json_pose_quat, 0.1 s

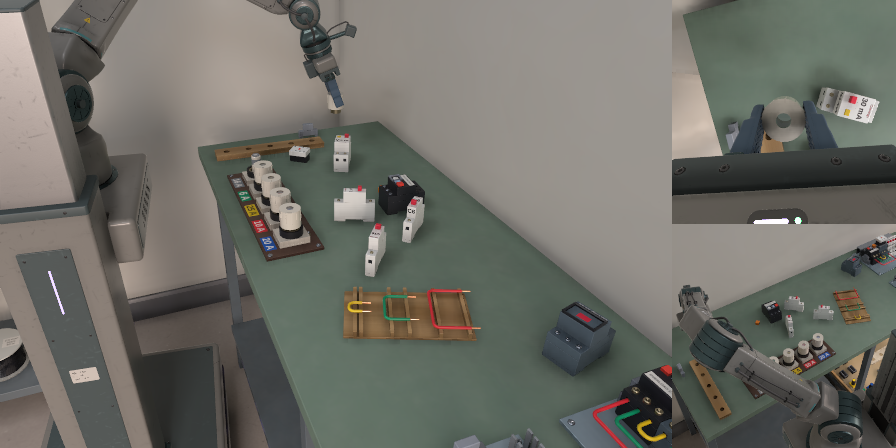R 297 -584 936, 2 -33 -94, -100 -1 -1, 39. Base. Camera -997 -292 1378, 83 -19 -52, -22 -98 0
{"arm": {"position": [0.297, -0.584, 0.936], "rotation": [0.113, 0.701, -0.693, 0.124], "gripper": 0.039}, "base": [0.000, 0.000, 0.000]}

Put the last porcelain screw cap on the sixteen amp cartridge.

{"arm": {"position": [0.265, -0.536, 0.936], "rotation": [0.118, 0.685, -0.709, 0.117], "gripper": 0.029}}
